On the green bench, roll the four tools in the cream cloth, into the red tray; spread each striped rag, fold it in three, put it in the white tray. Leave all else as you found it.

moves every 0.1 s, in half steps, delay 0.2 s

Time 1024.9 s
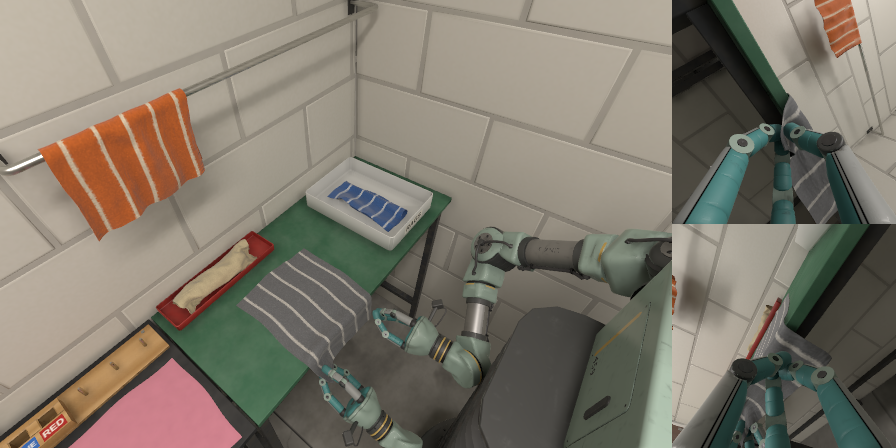C545 R524703370419500558500600500002t500501645i489506640m489491645e594668392 L490709336428461558531408475000t500508648i505496648m495495648e538699240

Ri512495505m508509500
Rt500498501i512495505
hold
hold
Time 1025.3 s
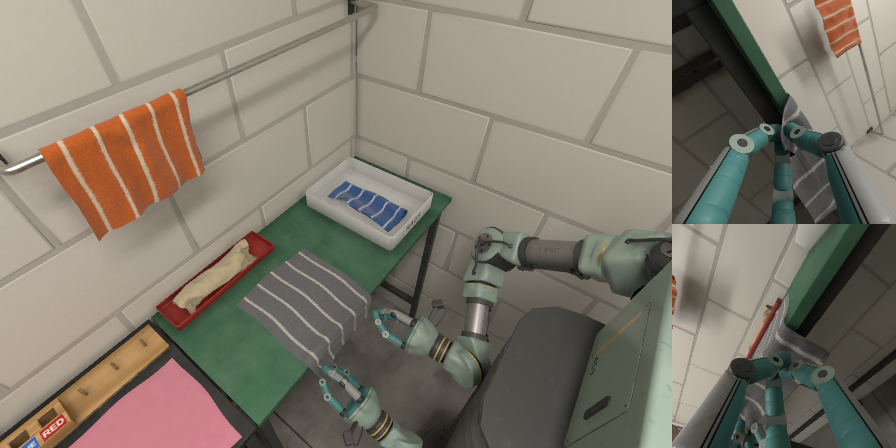C545 R524703370419500558500600500002t500500645i489506640m489491645e594668392 L490709336428461558531408475000t500508648i505496648m495495648e538699240

Ri512496505
hold
hold
Rm508509500
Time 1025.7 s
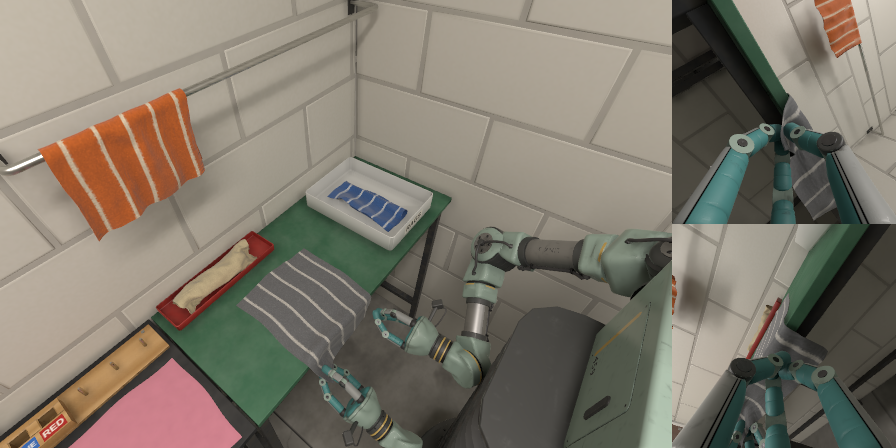C545 R524703370419500558500600500002t500500645i489506640m489491645e594668392 L490709336428461558531408475000t500508648i505496648m495495648e538699240

hold
hold
Ri513496505
Rt500497501
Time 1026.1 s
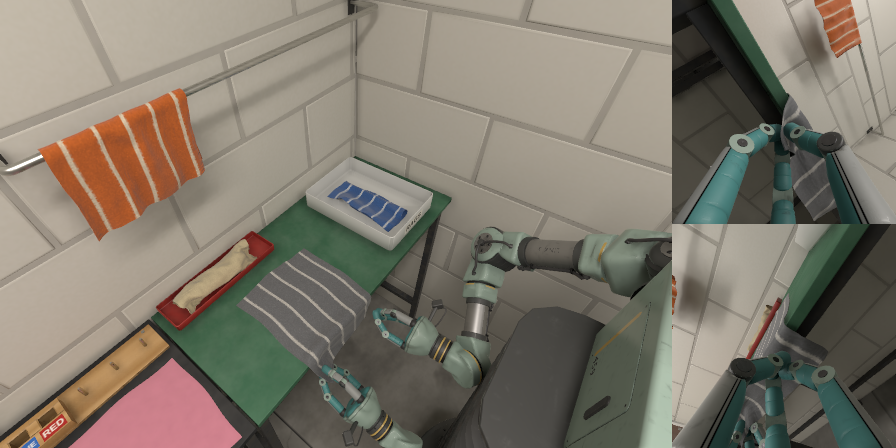C545 R524703370419500558500600500002t500500644i489506640m489491646e594668392 L490709336428461558531408475000t500508648i505496648m495495648e538699240

hold
Rt500498501i512496505m508508500
hold
Rm508508499
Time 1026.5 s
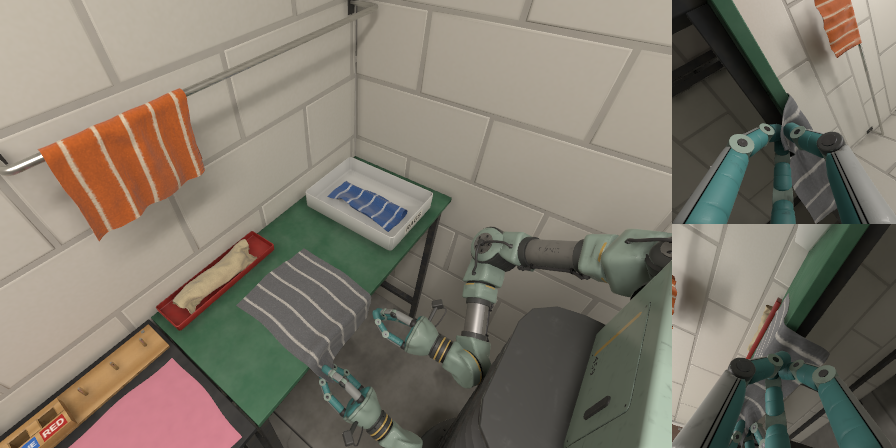C545 R524703370419500558500600500002t500500644i490506639m489490645e594668392 L490709336428461558531408475000t500508648i505496648m495495648e538699240

Rm508508500
Rt500498501
Rm508508500
Rt500497501
Rm507508500
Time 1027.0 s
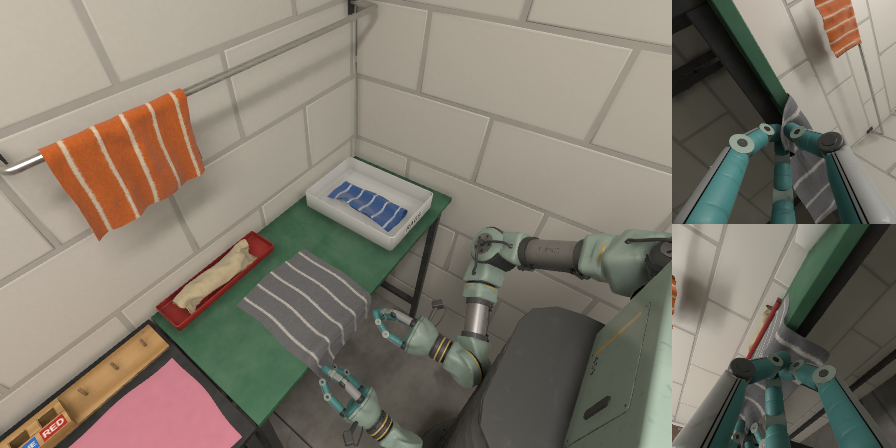C545 R524703370419500558500600500002t500500644i490506639m489490645e594668392 L490709336428461558531408475000t500508648i505496648m495495648e538699240

hold
Rt500498501m508508500
Ri511496504m508508499
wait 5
Ri511497505
hold
hold
R499504497503500503500i510499505m507505500
R495510496505500509500t500491502i515502506m502508501
R494518493508498512500t500477503i528509508m489515503
R494518493508498512500t500468502i539516507m478523502
R493518495508498512500t500468502i535516505m477521501
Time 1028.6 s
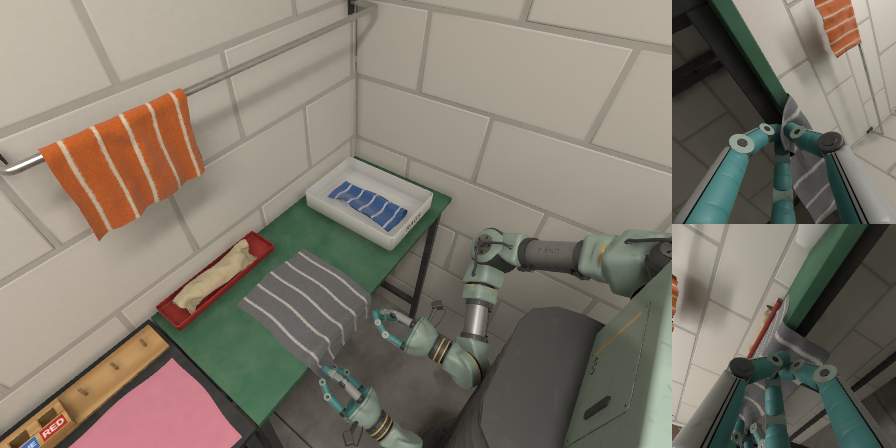C545 R523704370419496558497600502003t500498644i492507639m488490646e594670390 L490709336428461558531408475000t500508648i505496648m495495648e538699240

R493518495508500512500t500480500i523509501m484515500
R493520495508500512500m492509499
R493520495510500513500i505499500
R493520495508498512500i501499500m500503500
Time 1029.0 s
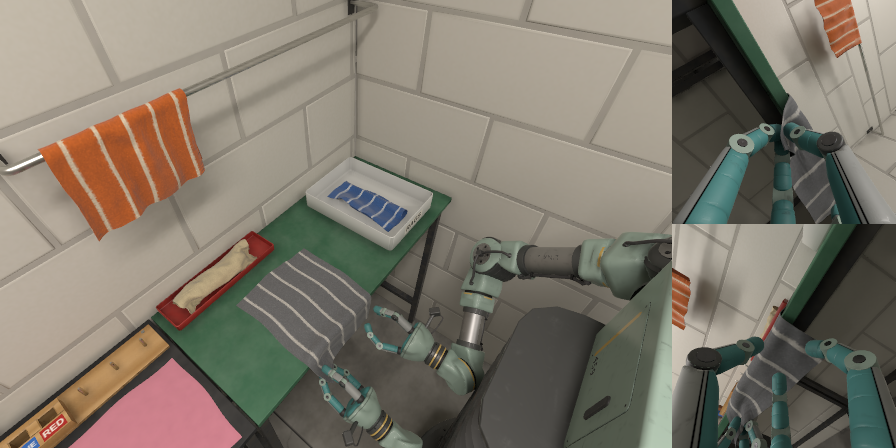C545 R522708369419488557490599507058t500463647i531521647m467514648e593674386 L490709336428461558531408475000t500508648i505496648m495495648e538699240

R495520496508498512500i500499500m500502500
R493522495508498512500t500501500
R494524493510500513500
R493526495510500513500i499499500m501501499
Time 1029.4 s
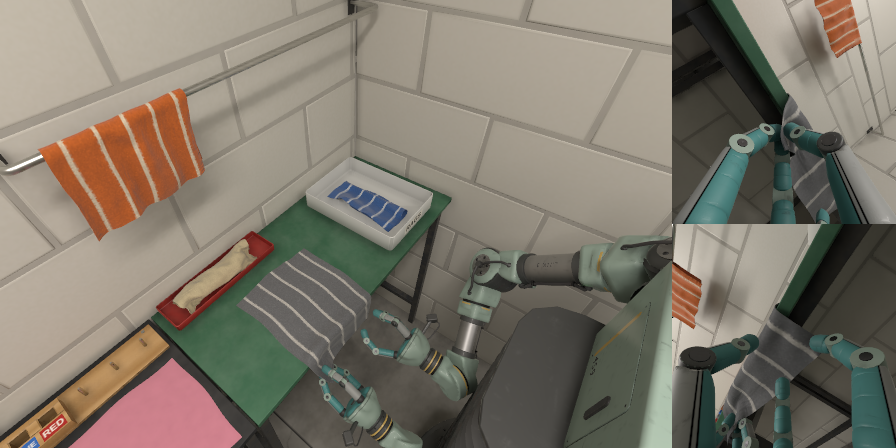C545 R520712368420478556481597512062t500461647i534520647m466518647e593678381 L490709336428461558531408475000t500508648i505496648m495495648e538699240

R492528494510500513500
R491528496508500512500i499499500
R492526494508500512500
R494522498508500512500
